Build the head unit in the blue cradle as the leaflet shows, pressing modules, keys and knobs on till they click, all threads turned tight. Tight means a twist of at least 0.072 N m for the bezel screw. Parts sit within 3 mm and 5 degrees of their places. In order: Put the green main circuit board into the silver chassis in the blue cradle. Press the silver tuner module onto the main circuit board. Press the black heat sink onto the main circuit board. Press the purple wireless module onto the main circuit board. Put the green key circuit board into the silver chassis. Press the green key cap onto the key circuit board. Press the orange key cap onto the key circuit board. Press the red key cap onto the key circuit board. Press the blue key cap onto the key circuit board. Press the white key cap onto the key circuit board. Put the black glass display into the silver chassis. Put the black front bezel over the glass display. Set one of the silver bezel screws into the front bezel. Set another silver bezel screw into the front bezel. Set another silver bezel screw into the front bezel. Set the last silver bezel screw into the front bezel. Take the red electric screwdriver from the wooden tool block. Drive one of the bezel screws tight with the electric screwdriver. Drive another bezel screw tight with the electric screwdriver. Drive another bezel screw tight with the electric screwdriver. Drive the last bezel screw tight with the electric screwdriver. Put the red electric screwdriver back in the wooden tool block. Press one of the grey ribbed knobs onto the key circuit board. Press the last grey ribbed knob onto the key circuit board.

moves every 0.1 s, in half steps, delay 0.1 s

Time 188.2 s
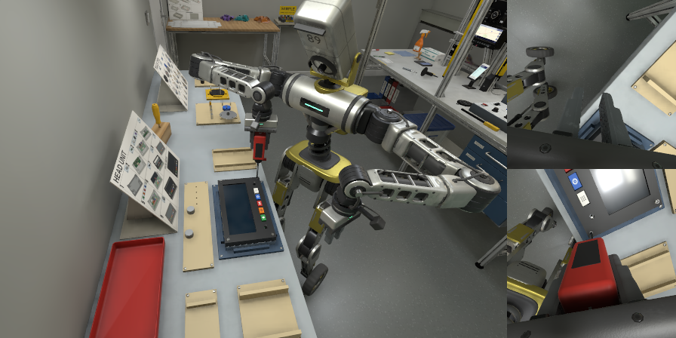C540 R513647455500600501400500505042e457591500 L563657363500600500418500443021e635607364

R500512502499500502500
hold
R498512500
hold
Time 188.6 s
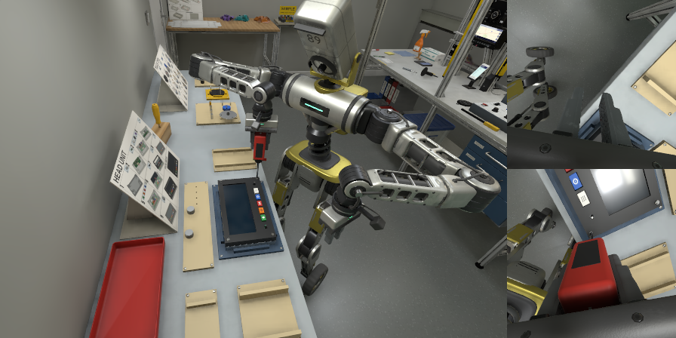C540 R513647455500600500400500504042e457591500 L563657363500600500418500443021e635607364

hold
hold
hold
R498512500500506500500
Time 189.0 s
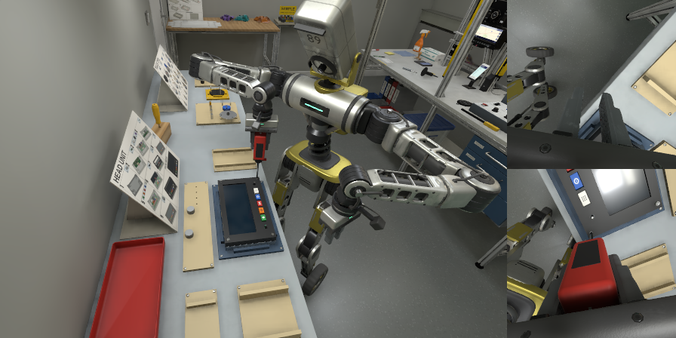C540 R513647455500600500400500502042e457591500 L563657363500600500418500443021e635607364

R498510500
R498502500
R498498500500502500500
R498496500500490500500
R498490500500484500500
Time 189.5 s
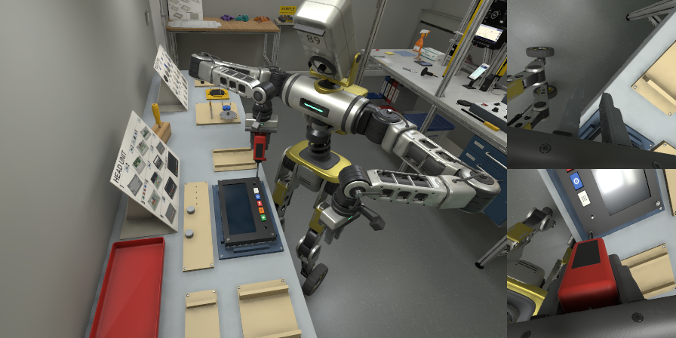C540 R513647455500600500400500501042e457591500 L563657363500600500418500443021e635607364

R498474499500488500500
R491460498
R467456494500500500500
R442460490500504502500
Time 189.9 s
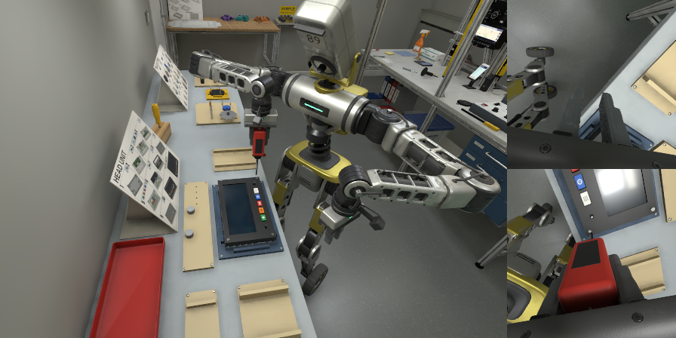C540 R510640455500600500400500494042e457589504 L563657363500600500418500443021e635607364

R422470487500508500500
R411480484500510500500e496506549
R407488483500510500500e498508540
R409496482499508502500e498512532
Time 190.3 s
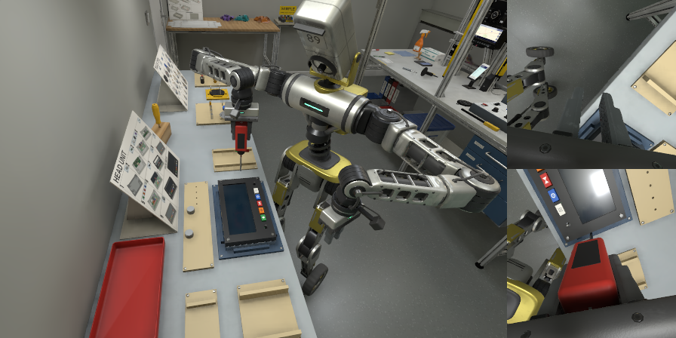C540 R494635452500600500400500500042e456590512 L563657363500600500418500443021e635607364

R418508486500506502500e497516521
R433520488500504502500e497516513
R463528493e498512509
R487528497
